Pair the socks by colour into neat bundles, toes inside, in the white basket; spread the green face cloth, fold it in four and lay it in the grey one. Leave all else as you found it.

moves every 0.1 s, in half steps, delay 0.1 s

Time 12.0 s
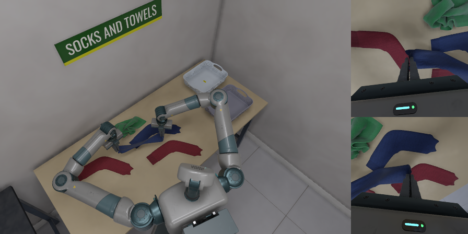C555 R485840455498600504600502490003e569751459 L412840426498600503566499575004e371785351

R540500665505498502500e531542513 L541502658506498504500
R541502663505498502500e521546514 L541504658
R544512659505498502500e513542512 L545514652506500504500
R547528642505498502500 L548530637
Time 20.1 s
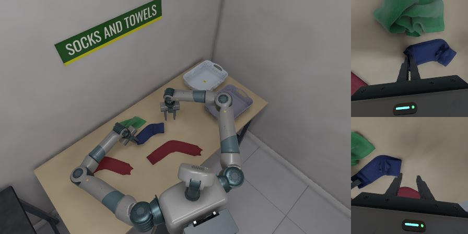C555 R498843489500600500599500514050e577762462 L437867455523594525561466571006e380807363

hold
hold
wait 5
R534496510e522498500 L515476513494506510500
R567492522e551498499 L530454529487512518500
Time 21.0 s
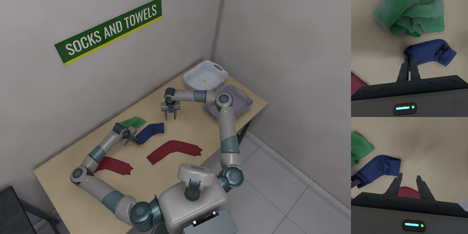C555 R498843489500600500599500514050e578762462 L436867455523594525561466571006e380807364

R609486539e585498495 L554428554478520531500
R637486550e607504491 L571416570471528541500
R654484557e614508487 L590418580469538549500
R659482559e614504481 L603430585470548555500
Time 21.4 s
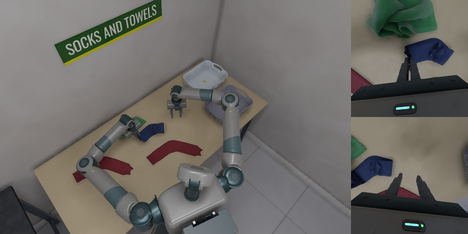C555 R514841495500600500599500514050e595762461 L444857463509599512573485566006e397794387

R661480558 L611452583472554556500
R660480556500500500500 L613474578475554553500
R658480557 L607502563481546547500
R653480555 L600526548487538540490
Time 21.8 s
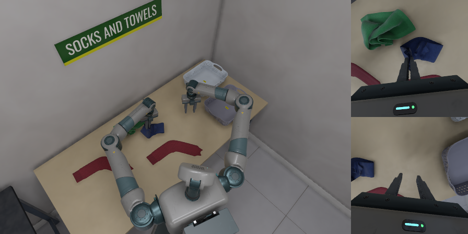C555 R540839505499600500599501514050e613763457 L461850477482598497588518543006e431784409

R634482549e564506477 L590546533494528532500
R606484538 L581556524498522528500
R567490522 L572556518500518522500
R534494510 L563550513501514520523
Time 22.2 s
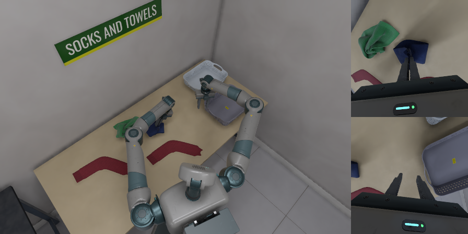C555 R559837512499600500599501514050e621764453 L474856482465594496589534529005e450786414

L547532510
L534510505501506506516
R501496497 L532478506507504496500
L534454505510504488514
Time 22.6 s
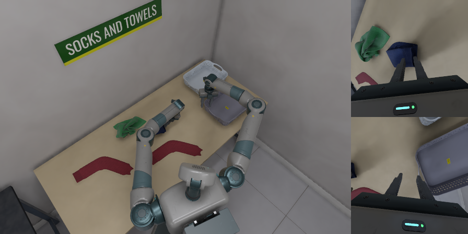C555 R563836514499600500599501514050e623764453 L483862485457590498588542524029e464790416

L516446501506502472500
L490454494498500461507
L470470488492498457500
L463484489490498462500
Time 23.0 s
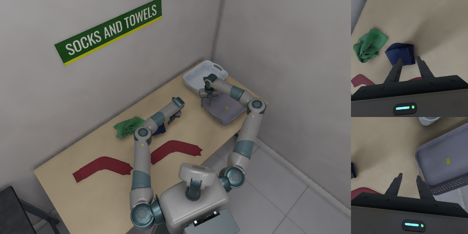C555 R564836514500600500599500514050e623764453 L486855486467594501592532524050e458786415

L473492491494498474500
hold
hold
L498496496499500498500
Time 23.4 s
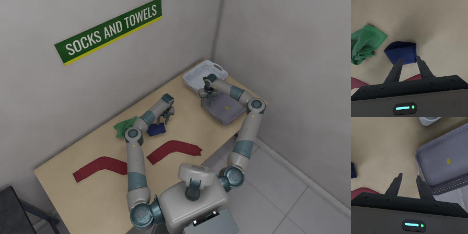C555 R563836514500600500599500514050e623764453 L482854485484599497596517524050e447786414

hold
L498498496
hold
hold
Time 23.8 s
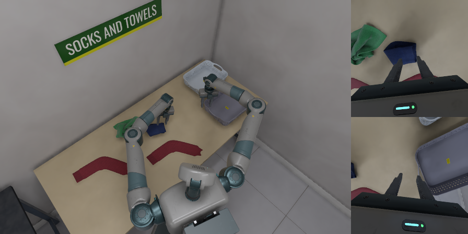C555 R563836514500600500599500514050e623764453 L482853484484599497596516524050e447786414

L497498495
R498496496
hold
L497498495
hold
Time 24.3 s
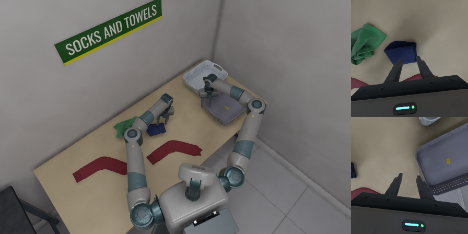C555 R563836514500600500599500514050e623764453 L481853484484599497596516524050e447786414

hold
hold
R475498477500502500500 L477496480500498500500
R449500456500506500500 L450494462501496497500
R418502429500508500500 L416492439503494496500
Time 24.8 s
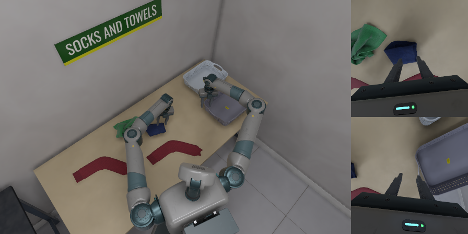C555 R563836513500600500599500513050e623764453 L481853484484599497596516524050e446786413

R395502412501510502497 L392490422504492494497
R382502398501510502500e458486514 L379488411504490494500
R377504394499510503500e448484517 L376488408501490493500
R379504393499510503500e436480519 L376488405501490493500
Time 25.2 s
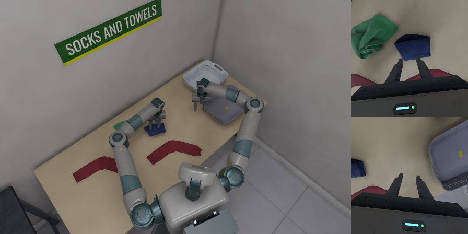C555 R548837501499600501600501509047e620762454 L466852474486599499595513528047e424786406

R379506393499512503500 L375488406501490493500
R376506392499512503500 L375488406502490495500
R376506392499512503497 L373488407502490495497
R376504390499510503500e400484519 L373488407502490495500
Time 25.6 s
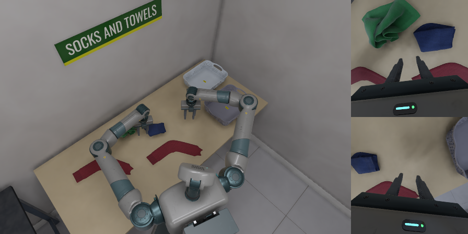C555 R529838485499600501600501502047e610759457 L447851459490599499594510533047e402786392

R376504392499510503500e392482516 L373488407500490496500
R376504392499510503500e386480513 L375488406500490496500
R376506392499512503500 L375488406500490496500
R377506394499512503500 L375488406501490493500
